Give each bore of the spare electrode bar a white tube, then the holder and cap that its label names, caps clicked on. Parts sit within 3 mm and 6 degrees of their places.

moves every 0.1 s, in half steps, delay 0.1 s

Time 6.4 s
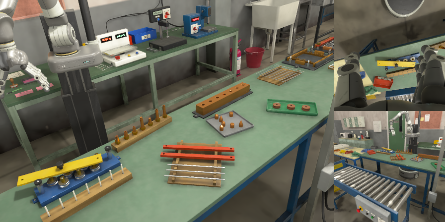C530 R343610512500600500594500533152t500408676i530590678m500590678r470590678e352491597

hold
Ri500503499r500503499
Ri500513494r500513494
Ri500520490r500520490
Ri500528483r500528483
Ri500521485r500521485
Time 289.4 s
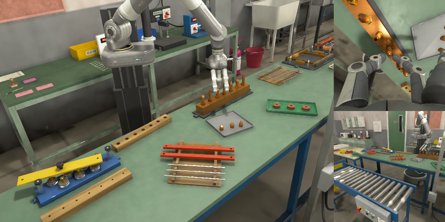C530 R562663602500600500499500400014t500480676i530625657m500517678r470625657e497520596

R500504500t500505500m500495500
R500504500t500505500m500495500
R500506500t500505500m500494500
R500512500t500505500m500495500
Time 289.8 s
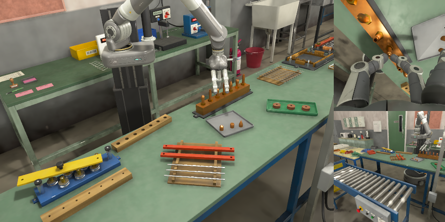C530 R563664602500600500499500400002t500486676i530625657m500512678r470625657e497521596

R500518500t500502499i500499501m500495498r500500501
R500522500t500511496i500495504m500483492r500495504
R498524501t500506497i500493506m500489495r500493506
R497528502t500505498i500493506m500491497r500491507
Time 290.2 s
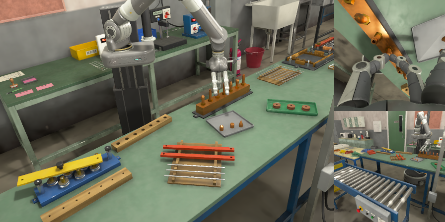C530 R563666601500600500499500400000t500488676i530624657m500509678r470625656e499522596

R495530504i500492506r500499501
Ri500495504r500504497
Ri500498501
Ri500501499r500504496
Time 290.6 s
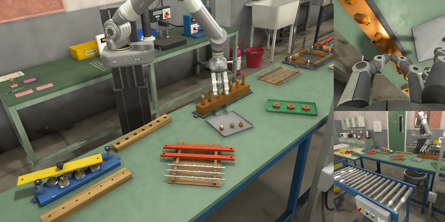C530 R563667602501600500499500400000t500490674i530615665m500511678r470615665e499523596

hold
hold
hold
hold
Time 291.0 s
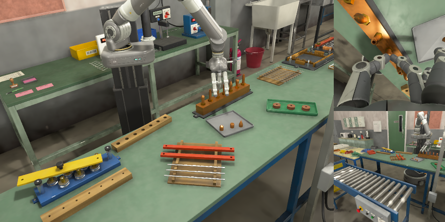C530 R563667602501600500499500400000t500490674i530615664m500511678r470614666e499523596

hold
hold
hold
hold
Ri500501499r500507495
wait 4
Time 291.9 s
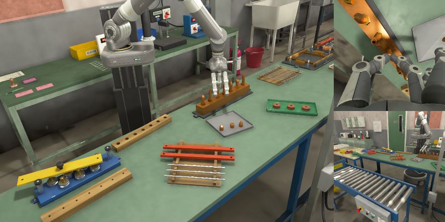C530 R563667602501600500499500400000t500490674i530616663m500511678r470618663e499523596

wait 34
R498514501
R498502501
R498492501
R498484501m500490496r500503497
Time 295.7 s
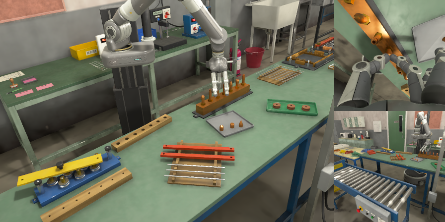C530 R563667602500600500499500400000t500490675i530616663m500510679r470618663e499522596

R498478501t500499500i500502499m500497498r500504496
R500478497t500490500i500506496m500508499r500505496
R507484482500502500500t500484501i500507494m500515500e492498489
R512494466500504500500i500505495m500515501e496508478
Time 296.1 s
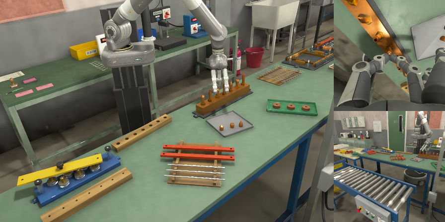C530 R563663602500600500499500400000t500488675i530619661m500510678r470617663e497520597

R519508439500506500500m500510501r500505496
R528518417500510500500i500503497m500504500
R533526406500512500500t500498500i500503497
R533530406500512500500i500503497
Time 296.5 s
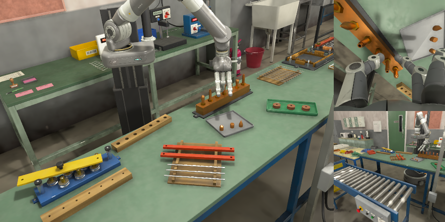C530 R567663589500600500494500400026t500474676i530619662m500524678r470623658e497524590

R531532405500514500500i500503497r500501499
R533532406499514498500i500506494
R531534405499512498500
R533536406499512498500
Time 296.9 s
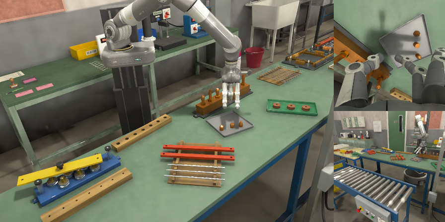C530 R574670568499600500484500401028t500473676i530618663m500524678r470625657e501537581

R532536412499512498500
R527536423499510498500e510572470
R518530444499508498500
R511522464
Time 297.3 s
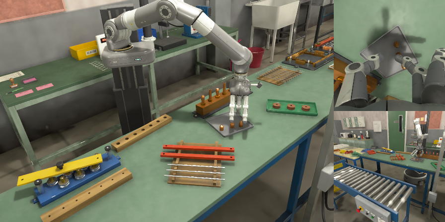C530 R581677550499600501476500403028t500473676i530619662m500524678r470625657e505553574

R507510485
R500504497
hold
hold
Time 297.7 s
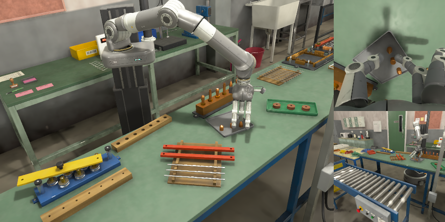C530 R583682543500600500474500404028t500473676i530619662m500524678r470625657e505559573

R502510499
R502524499
R499538498
R499544498t500505500m500495500
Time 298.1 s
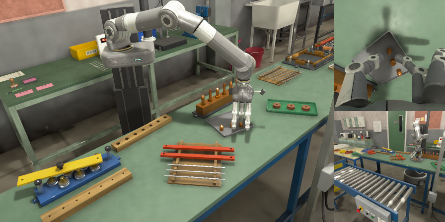C530 R583683543500600500474500404028t500473676i530619662m500524678r470625657e506561573

R500538500
R500526500t500505500m500495500
R500512500t500505500m500495500
Rt500505500m500495500
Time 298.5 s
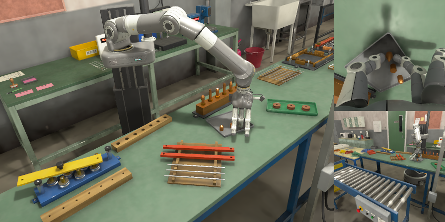C530 R583692543500600500474500403020t500477676i530619662m500520678r470625657e507567572

Rt500505498i500505495m500492497r500499501
R500502500t500514494i500502498m500478490r500495504
Rt500523489i500499501m500465481r500493506
Rt500525488i500495504m500462479r500493506
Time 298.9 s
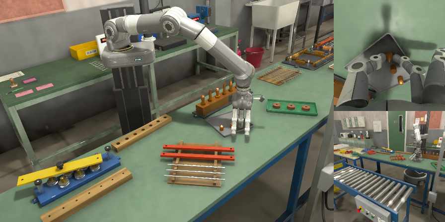C530 R583693543500600500474500404015t500480676i530618663m500518678r470623658e507567572

R500498500t500525488i500494504m500462479r500492506
R500486500i500494504r500492506
R497472502i500494504r500492506
R487462517i500492505r500492505
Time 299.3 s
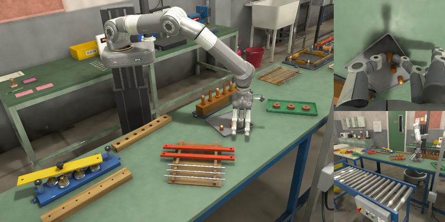C530 R583692543500600500474500403013t500481675i530611668m500517677r470614666e507566572

R478458534r500492505
R466452555498502501500
R457446569i500496502r500493504
R451442576498500501500
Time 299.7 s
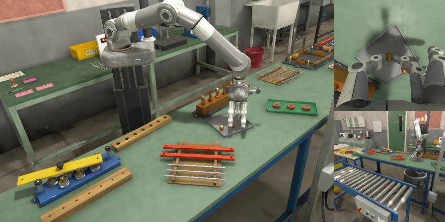C530 R578683550500600499473499404013t500481675i530604672m500517677r470605672e505552575

R448442578i500497502e471412531
R449444580500500503500i500497502r500497501e471418534
R451446578500500503500e471424541
R451446578i500500499r500498501e469430545
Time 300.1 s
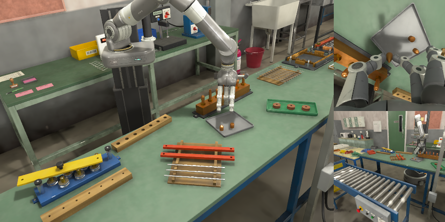C530 R569671565500600498473498404013t500481675i530601674m500517677r470600674e498531583

R449448580500500503500i500501499r500497501e467434547
R451452576i500500499e466440545
R457458569498498501500i500497501e469450543
R466472555e478466531
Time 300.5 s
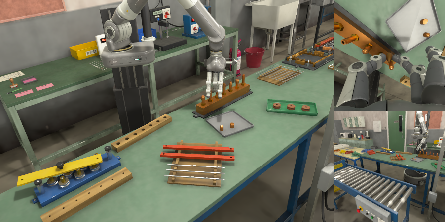C530 R558660583500600497473497404013t500481675i530600674m500517677r470596676e491516593

R479486535500500503500i500496502
R490496517
hold
hold
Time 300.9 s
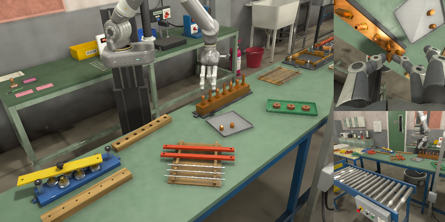C530 R551654593499600495473495404013t500481675i530596676m500517677r470595676e487510599

hold
R499514498507500500500
R498528497512500499500
R499532496
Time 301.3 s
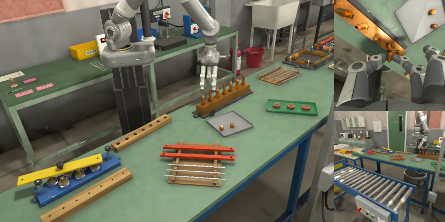C530 R551656594499600498473497404013t500481675i530594677m500517677r470595676e488511597

R500526500
R500522503
R500518500
R499510498
